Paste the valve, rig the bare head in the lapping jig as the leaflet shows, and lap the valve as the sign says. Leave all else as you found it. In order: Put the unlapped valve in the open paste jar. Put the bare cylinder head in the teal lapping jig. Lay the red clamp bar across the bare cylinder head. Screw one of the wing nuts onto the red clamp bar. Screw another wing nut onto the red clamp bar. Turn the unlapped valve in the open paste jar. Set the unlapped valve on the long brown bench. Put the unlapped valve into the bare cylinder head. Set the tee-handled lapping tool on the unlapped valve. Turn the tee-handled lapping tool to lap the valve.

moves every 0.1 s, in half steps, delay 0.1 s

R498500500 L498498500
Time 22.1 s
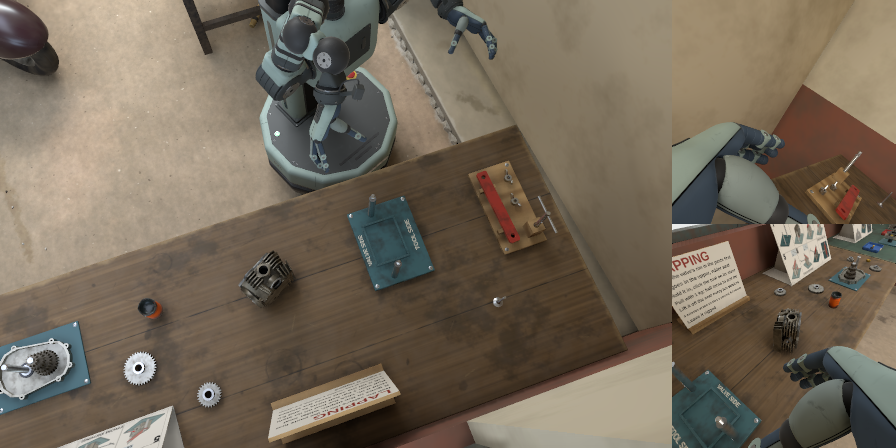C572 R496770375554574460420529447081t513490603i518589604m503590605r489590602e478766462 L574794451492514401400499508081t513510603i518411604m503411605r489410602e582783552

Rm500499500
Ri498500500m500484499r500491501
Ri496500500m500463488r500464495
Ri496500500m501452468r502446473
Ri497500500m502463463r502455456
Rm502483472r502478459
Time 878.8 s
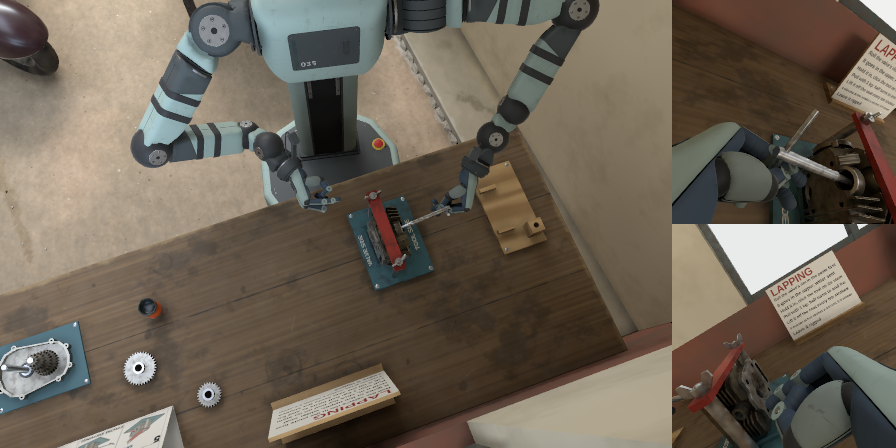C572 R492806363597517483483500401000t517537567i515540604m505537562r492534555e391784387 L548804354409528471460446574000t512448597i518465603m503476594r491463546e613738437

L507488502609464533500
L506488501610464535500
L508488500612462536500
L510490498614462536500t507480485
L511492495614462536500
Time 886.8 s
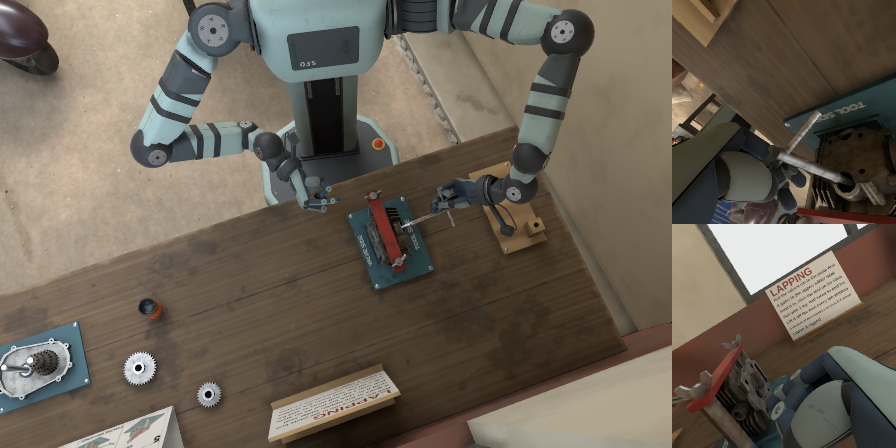C572 R492806362597517483483500401000t517537567i515540604m505537562r492534555e392784387 L546798353409528470503432426000t512448597i518465602m503476594r491463547e599724407

L510496500574474525500
L505498513491500496500
L502502526421522474500
L503506530394532464500
L509514527390534461500e517438562
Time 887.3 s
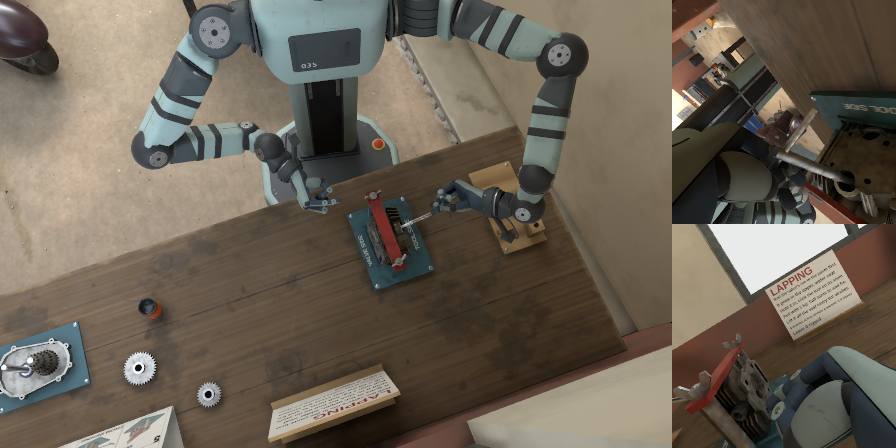C572 R492806362597517483483500401000t517537567i515540604m505537562r492534555e392784387 L546797353409528469515454413000t512448597i518465602m503476594r491463546e600729405

L514518521390534461500e523464568
L515522517390534461500e530488573
L517524512390534461500e535514574
L518526508390532461500e539542575
L519526503392530463500e539566575
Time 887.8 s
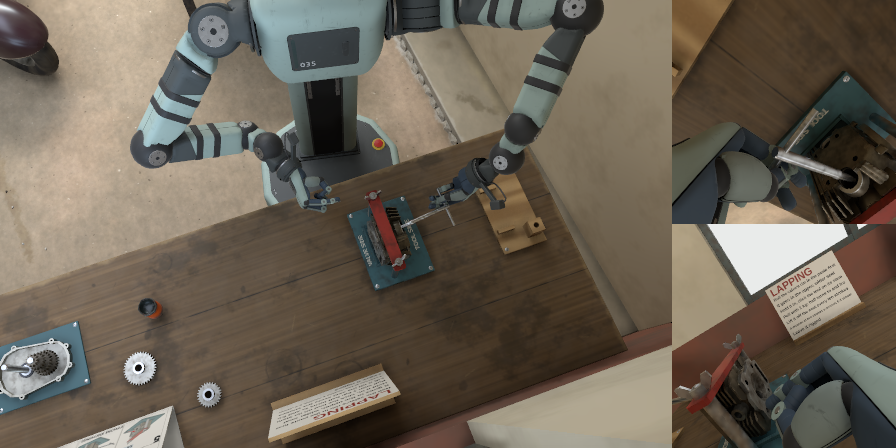C572 R492806363597516484483500401000t517537567i515540604m505537562r492534555e391784387 L546801356408528471470405504000t512448597i518465602m504476594r491463547e608724426

L520524499394530464500e535590574
L519522495397530466500
L520518491399528465500
L522516488402526469500
L521512486404526470500
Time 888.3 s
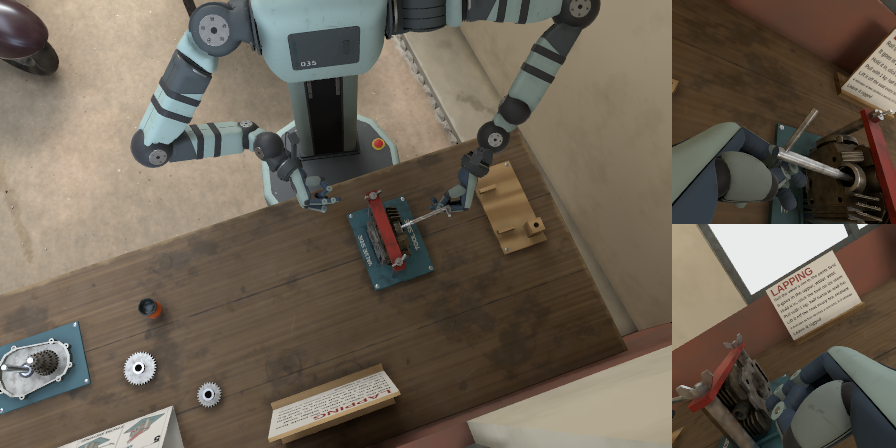C572 R492806363597517483483500401000t517537567i515540604m505537562r492534555e392784387 L548805355409529472461452578000t512448597i518465602m504476594r491463546e613739437

L519504487400528469500
L517496487393530467500
L513494495418522477500
L511494503459510492500
L510494506
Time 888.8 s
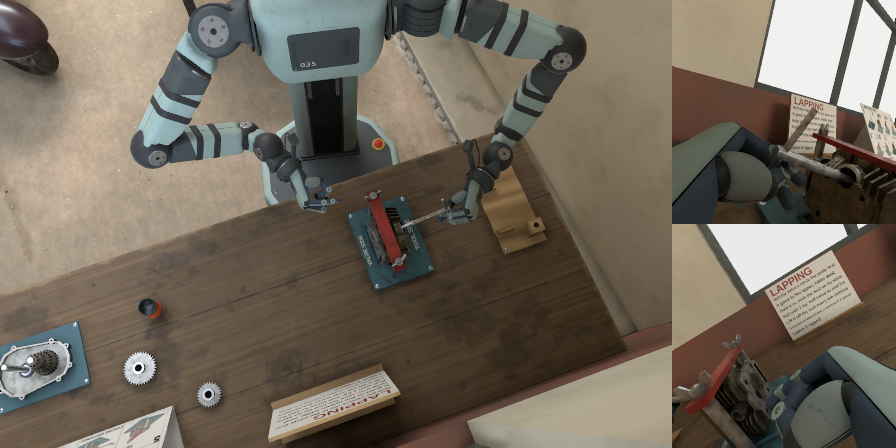C572 R492806362597517483483500401000t517537567i515540604m505537562r492534555e391784387 L549806351409530471482536592000t513448597i518465603m504476594r491463546e609752420

hold
L509496504500498502500
L510494506527490510500
L507492511563478523500
L504490517586470532500
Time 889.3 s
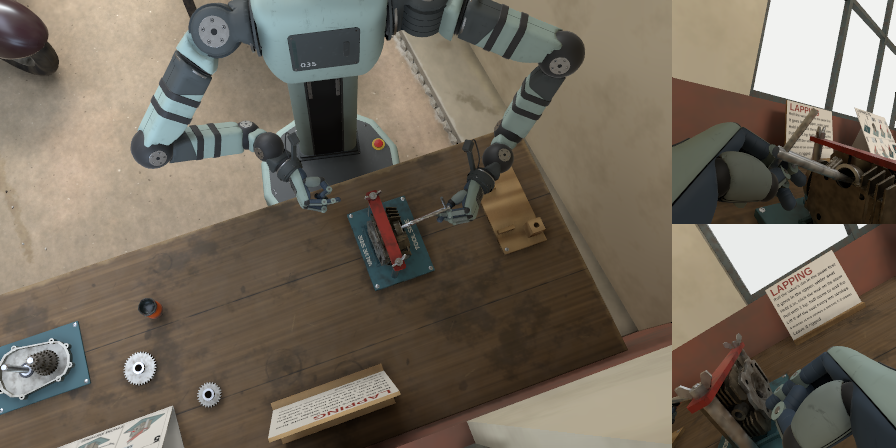C572 R492806362597517483483500401000t517537567i515540604m505537562r492534555e391784387 L549806351409530470481533592000t512448597i518464603m504476594r491463546e609751421

Re501498498 L502490518593470535500e520454590
L503492514593470535500
L502492510597468534500
L504490507603466534500
L503488505608466535500
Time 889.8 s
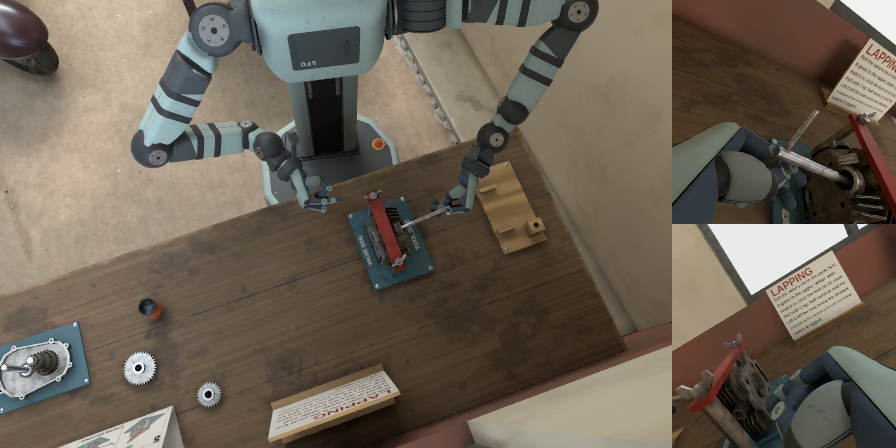C572 R492806363597517483483500401000t517537567i515540604m505537562r492534555e392784387 L548804355409528471459443571000t512448597i518464603m504476594r491463546e612735435

L505488503607464533500
L507488502609464533500
L508488500611462534500
L510490498614462536500
L511492495614462538500
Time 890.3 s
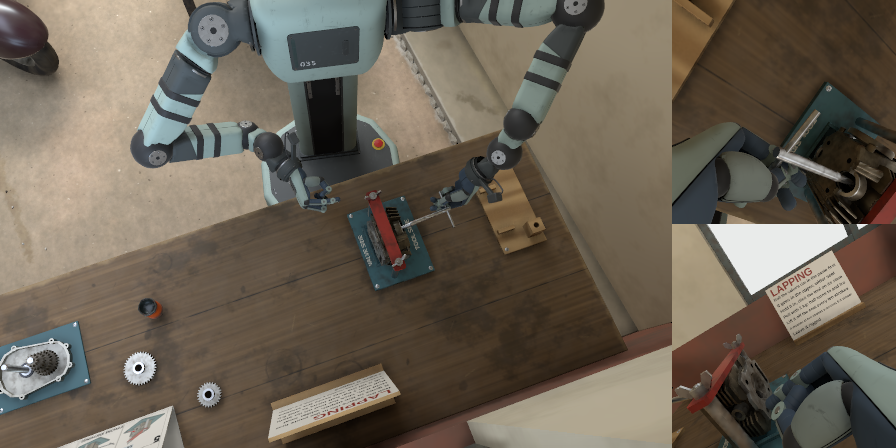C572 R492806363597516483483500401000t517537567i515540604m505537562r492534555e392784387 L546801355409528471473404491000t512448597i518465602m503476594r491463546e605720421

L513494493614462538500
L513496493614462536500
L513496493614462536500
L511496493610464535500
L510498506545484514500
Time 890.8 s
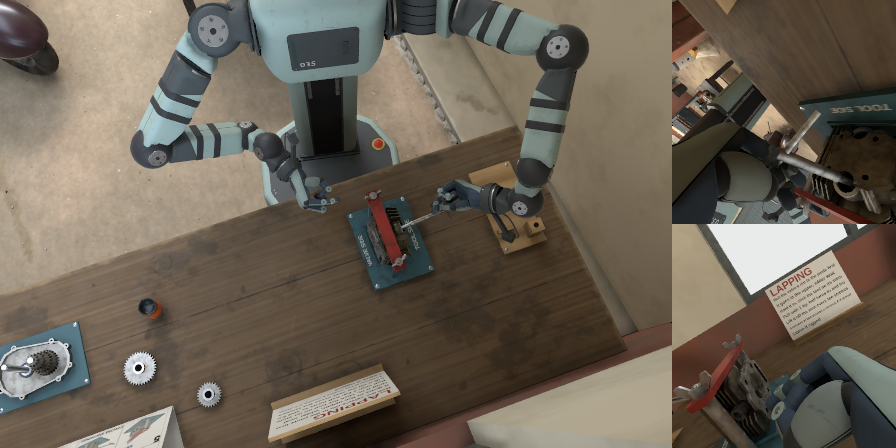C572 R492806362597517483483500401000t517537567i515540604m505537562r492534555e392784387 L546797352409528470519465408000t512448597i518465602m503476594r491463547e598734402

L505498519457512486500
L503502528404528468500
L505510530390532463500
L510516524390534461500e520448565
L513520519390534461500e525474568
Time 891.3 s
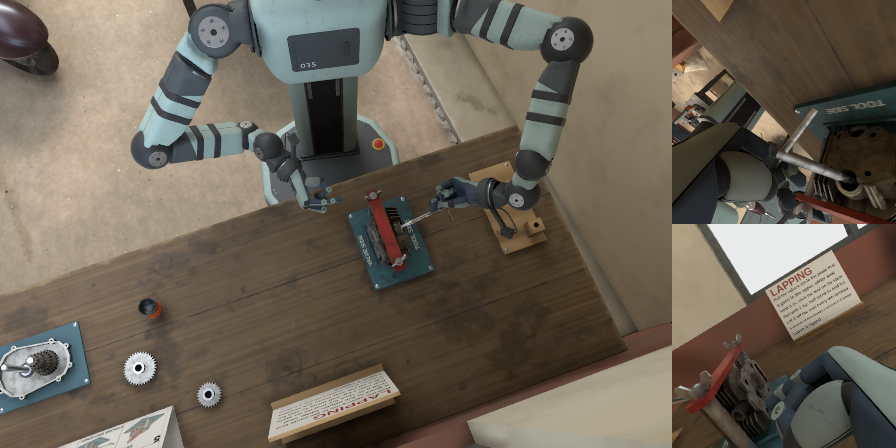C572 R492806362597516483483500401000t517537567i515540604m505537562r492534555e392784387 L545798354409527469503431428000t512448597i518465602m504476594r491463547e600723409

L516524517390534461500e533498574
L517526512388532462500e538526577
L518526508390532461500e539554575
L519524502392530463500e540580577
L520522497396530464500e532596572
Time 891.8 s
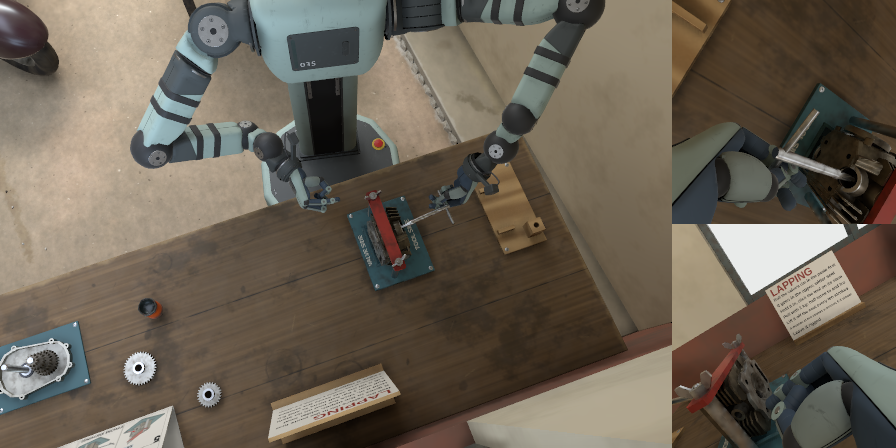C572 R492806363597516484483500401000t517537567i515540604m505537562r492534555e392784387 L546802356408527471466409523000t512448597i518465602m504476594r491463547e608725428

L521520493397528466500
L522518490399528467500
L522514488404526468500
L521510486404526468500
L519500487397528468500
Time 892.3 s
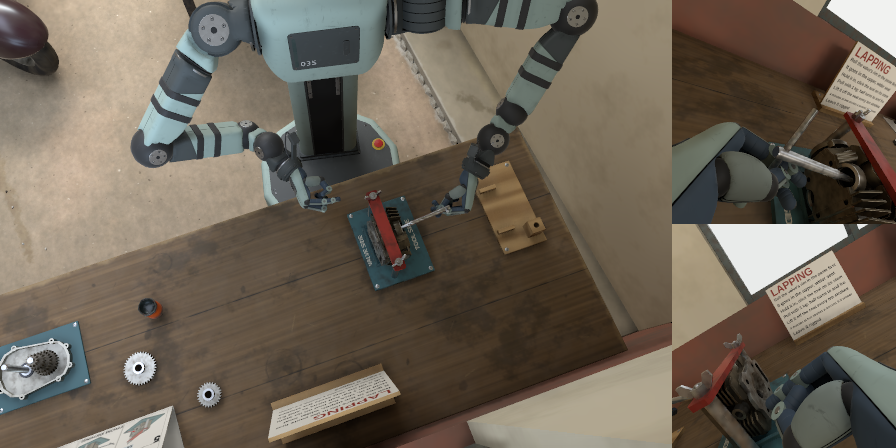C572 R492806363597517483483500401000t517537567i515540604m505537562r492534555e392784387 L548806354409529472464475590000t512448597i518465602m504476594r491463546e612742434

L515494492409526473500
L511492501476504496500
L505490513548482521500
L502488518584470533500
Re501498498 L502490518591468533500e516460583
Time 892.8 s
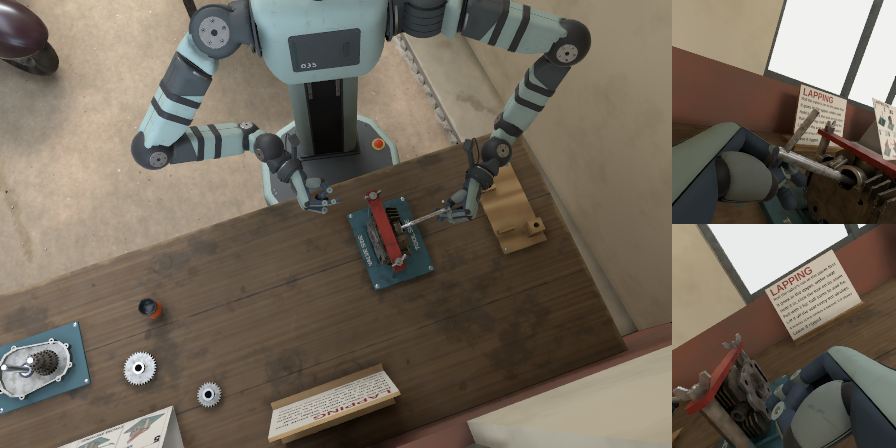C572 R492806362597517483483500401000t517537567i515540604m505537562r492534555e392784387 L549805352409530471470504595000t512448597i518465603m504476594r491463546e612744430

L503492512595468534500e509462560
Re497498503 L502490510601468535500e496450516
L504488507606466536500e487424470
L505488505608464535500e473412441
L507488502607464533500e464420429
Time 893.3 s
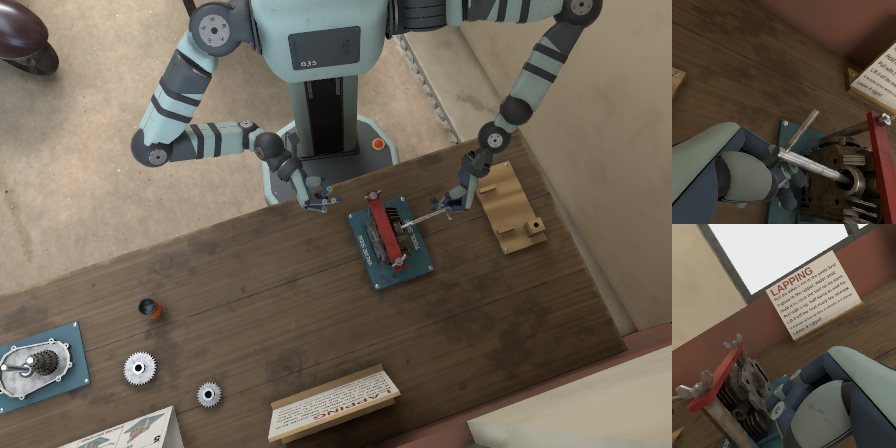C572 R492806362597517483483500401000t517537567i515540604m505537562r492534555e391784387 L547803355408528471460429558000t512448597i518465603m504476594r491463546e612733434

L506488501610464535500e461440425
L508488498612462536500e460466423
L511490495614462536500e465492424
L511492495614462536500e472520429
L513496493614462536500e477544432
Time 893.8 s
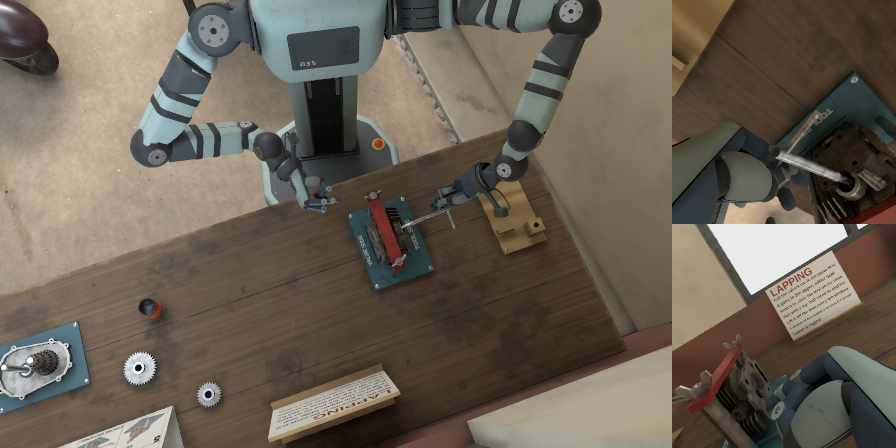C572 R492806362597517483483500401000t517537567i515540604m505537562r492534555e391784387 L546799354409528471488412454000t512448597i518465602m503476594r491463547e601721412

L513496493614462536500e486568442
L513496493614462536500
L512496497589470527500
L507498511509496502500
L504500524433518477500
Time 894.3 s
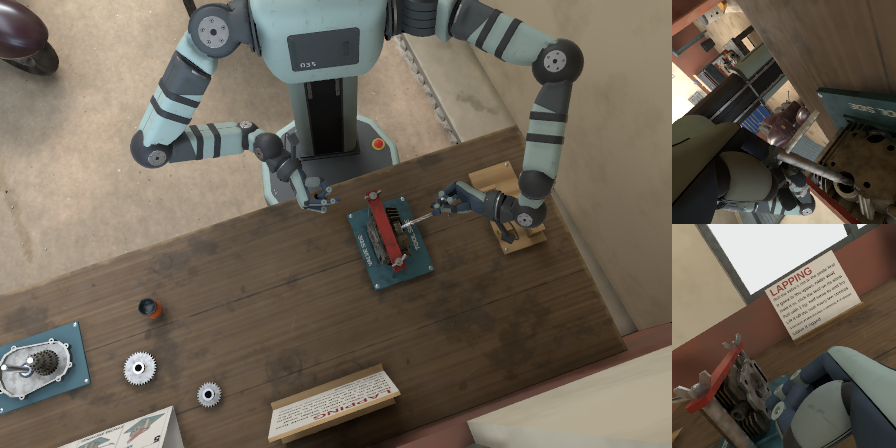C572 R492806362597517483483500401000t517537567i515540604m505537562r492534555e391784387 L546797351409528470524477406000t512448597i518465602m503476594r491463547e598735402

L503506530397530466500
L507512527390534463500
L512518522390534461500
L515522517390534461500
L516524515390534461500
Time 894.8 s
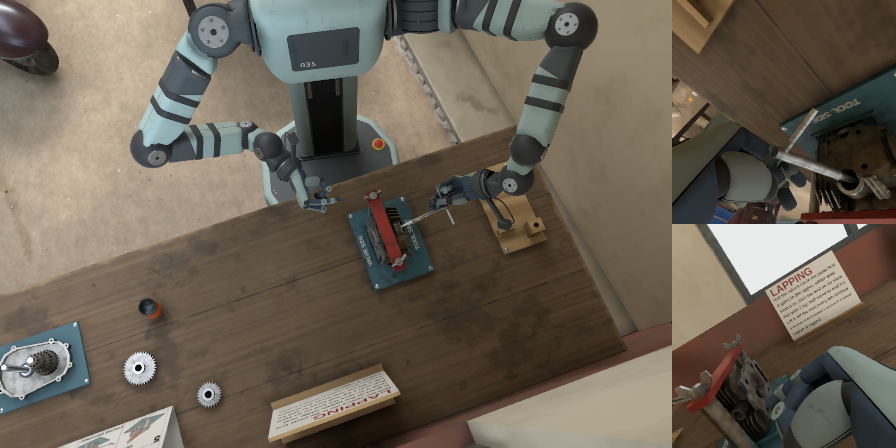C572 R492806362597516483483500401000t517537567i515540604m505537562r492534555e391784387 L545799355409527470491414450000t512448597i518465602m504476594r491463547e602721414

L519526510390532461500
L520526505390532463500e542566578
L520524499392530465500e541590581
L519522495397528466500e529596567
L521520493399528465500
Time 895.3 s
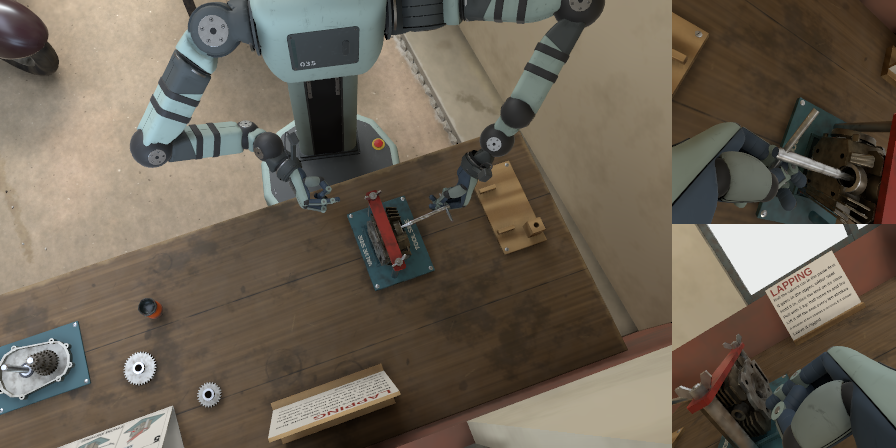C572 R492806363597517483483500401000t517537567i515540604m505537562r492534555e391784387 L547804356408528471460427556000t512448597i518465602m503476594r491463546e612735436

L522516488401526467500
L521512486404526468500
L519506487402528469500
L517498487393530467500
L513494493411524475500
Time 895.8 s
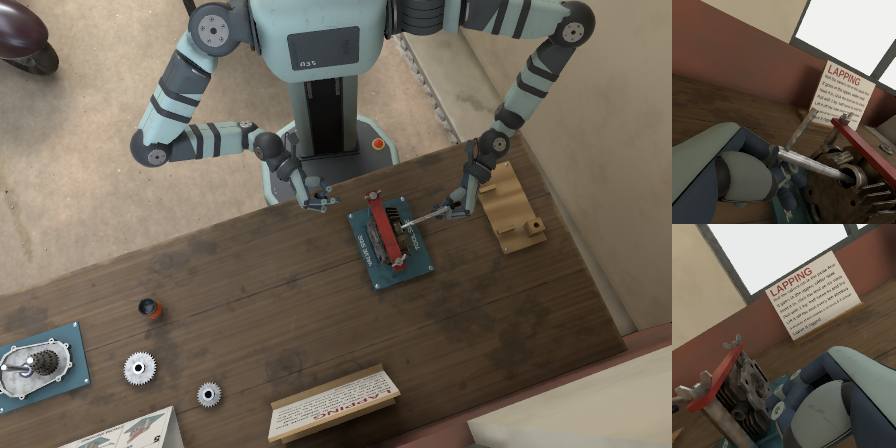C572 R492806362597517483483500401000t517537567i515540604m505537562r492534555e391784387 L549806352409530471470500595000t512448597i518465602m503476594r491463546e611745428

L506496499452512489500
L500496502
L499498504496500501500
L497498503
hold
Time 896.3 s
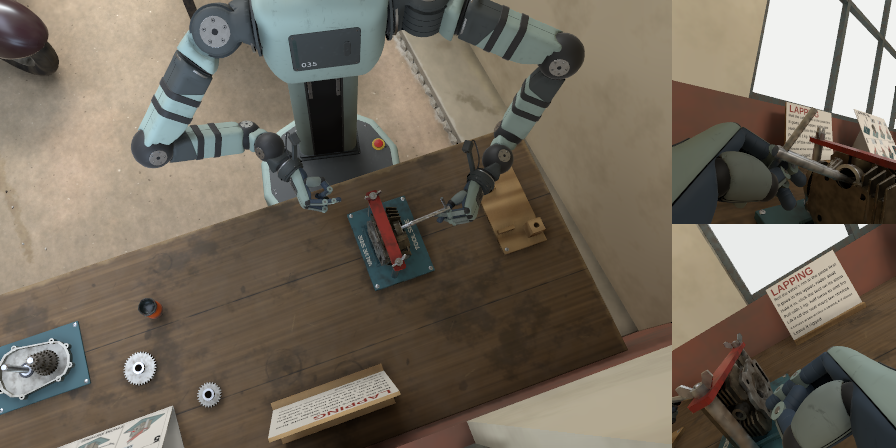C572 R493806363597517484483500401000t517537567i515540604m505537562r492534555e391784387 L549806351410530470483540590000t513447597i518465603m504476594r491463546e608753419

hold
L499498502498500500500t503490493i497507496
Lt500501500i500501500
Li500499500m500499500
Lt500501500
L499500502500500502500t500501500i499500499m500498501
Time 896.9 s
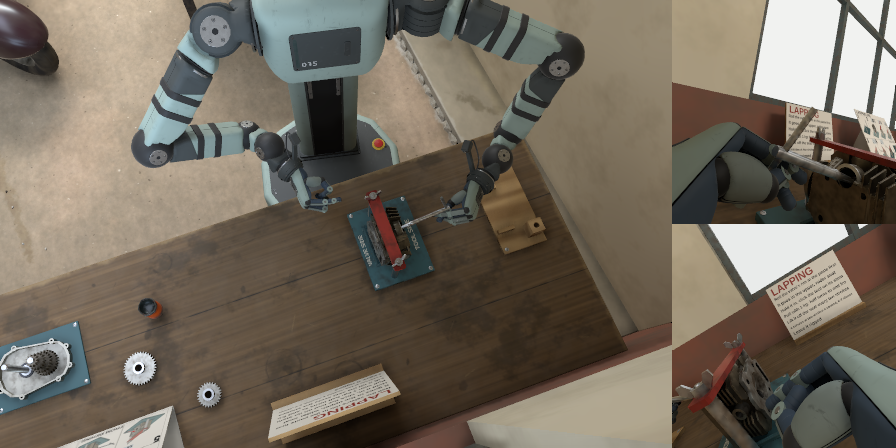C572 R493806362597517483483500401000t517537567i515540604m505537562r492534555e391784387 L549806351410530469483541590000t513449597i519463603m503476594r491463546e608753419

Li500499499m500497501
L498498500t500507502i501495500m501493503
Lt499521506i502488501m501480507r500500503
Lt499534509i502484502m500477509r500502505
Lt499546509i504479503m499473510r500502507
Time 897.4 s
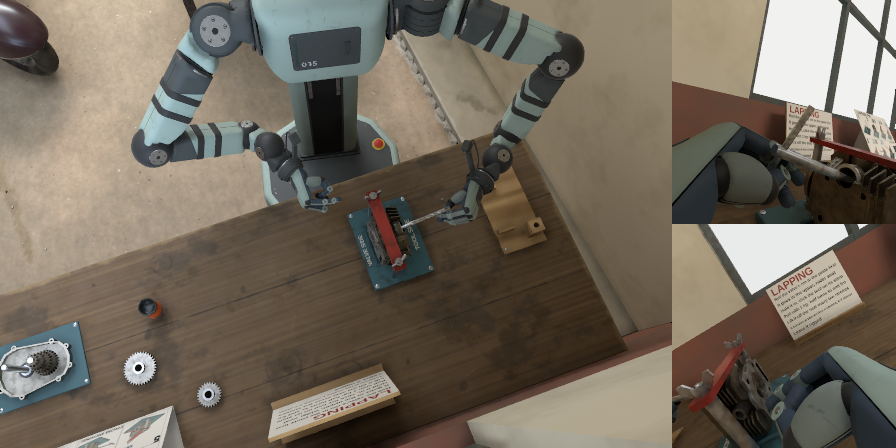C572 R493806363597517483483500401000t517537567i515540604m505537562r492534555e391784387 L549806351410530469483540590000t513448595i518464600m504473593r491463546e608753419

Lt499549508i504478504m499474508r500502510
Lt498538507i505476504m499473507r500501506
Li501482502m500478503
Lt500503500i499488501m501485501
Lt501499500
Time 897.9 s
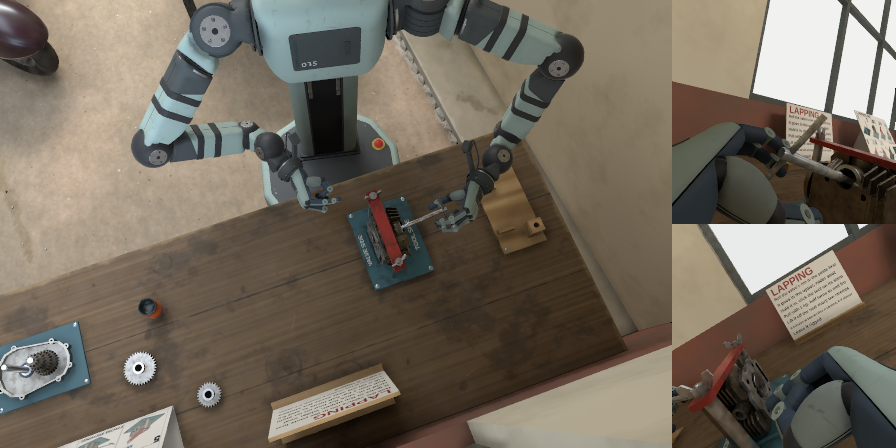C572 R493806362597517483483500401000t517537567i515540604m505537562r492534555e391784387 L549806350410529469483541590047t511494605i523433605m503435604r492466556e608753419

Li498497500m501497501
Li499499500r500500499
Li499500500
Lm501500500
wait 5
L500498502
L505496505
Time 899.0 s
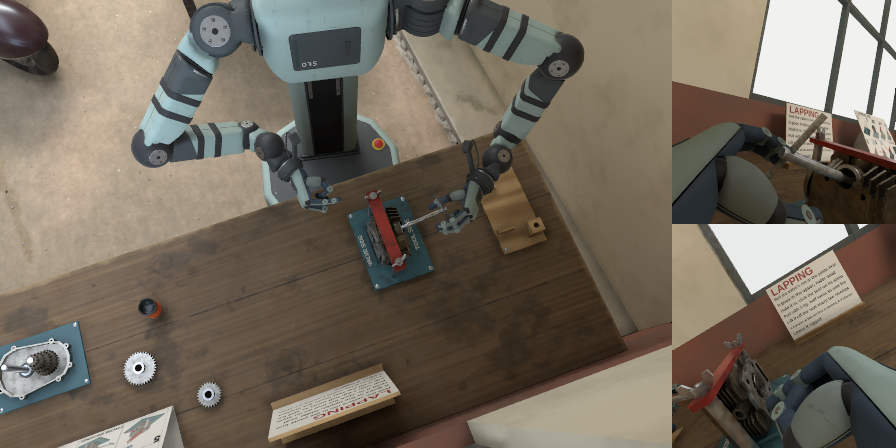C572 R493806362597517483483500401000t517537567i515540604m505537562r492534555e391784387 L549806350410529469483540590051t512493605i521429605m505429605r492466555e608753419

L508496506
L510494506
L510494506
L510494506
L509496504
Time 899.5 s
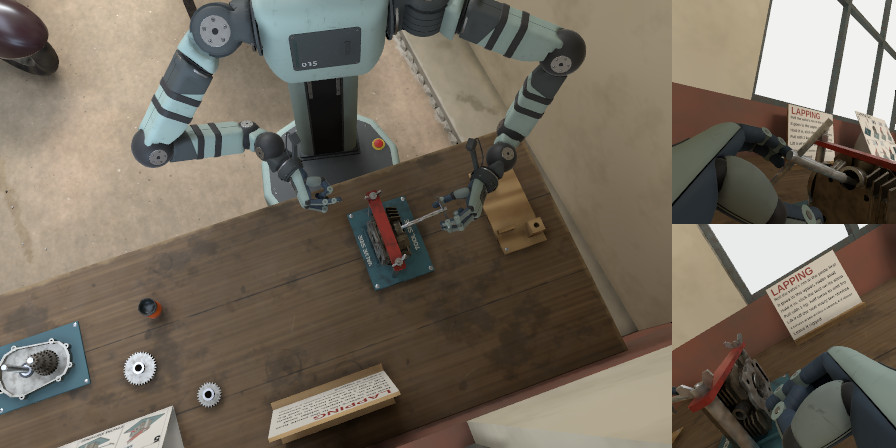C572 R493806362597517483483500401000t517537567i515540604m505537562r492534555e391784387 L552805352410529469483540590051t512493605i521429605m505429605r492466555e609752421

L509496504
L510494506
L508494506
L508494506
L510496506
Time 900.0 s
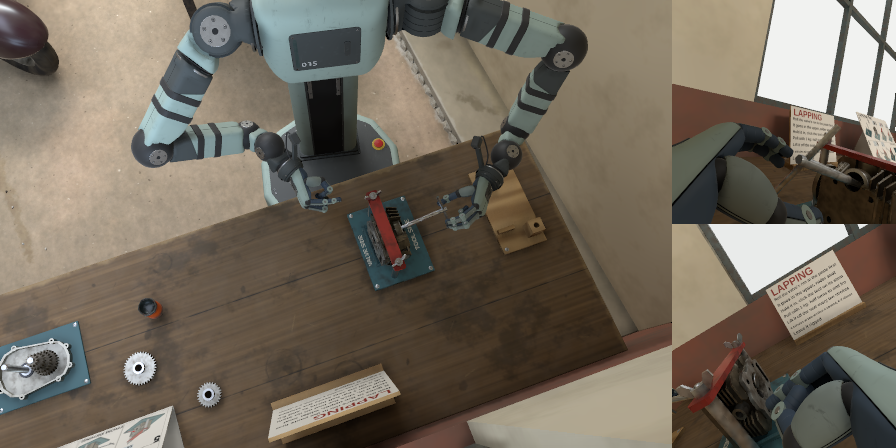C572 R493806362597517483483500401000t517537567i515540604m505537562r492534555e391784387 L554804352410529469483541590051t512493605i521429605m505429605r492466555e610752423

L510496506
L510494506
L510494506
L508494506
L505496505
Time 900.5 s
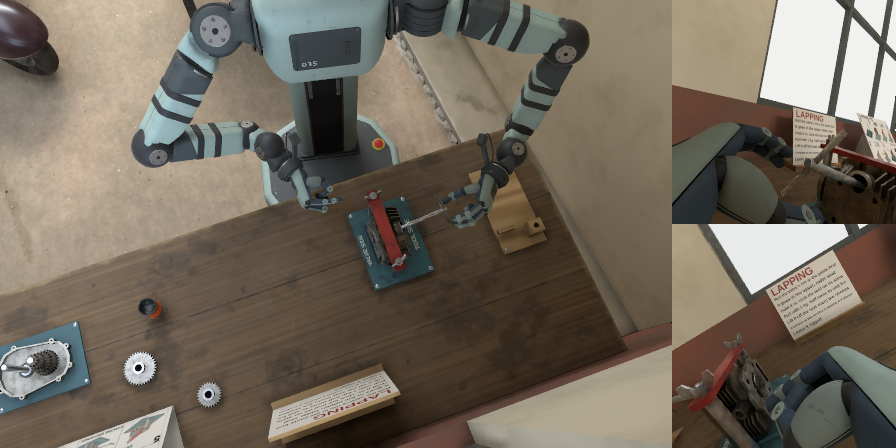C572 R493806362597517483483500401000t517537567i515540604m505537562r492534555e391784387 L558803353410529469483541590051t512493605i521429605m505429605r492466555e611750426

hold
hold
hold
L507494504t501502499i499498500m500497500
L519488510
L534480514t501506499i500494500m500494500
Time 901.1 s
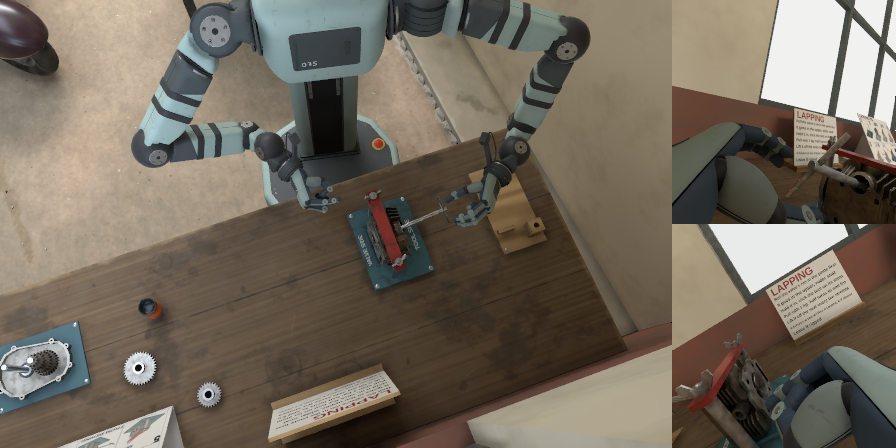C572 R493806362597517483483500401000t517537567i515540604m505537562r492534555e391784387 L559802354410530469483540590052t512493605i520428605m505428605r492466555e611750427

L546474518t500501500i500499500m500499500
L550474521t500504500i500496500m500497500
L550474519t500501500i500499500m500500501
L539478515t500504500i500496500m500496500
L528484512t500507500i500494500m500493500
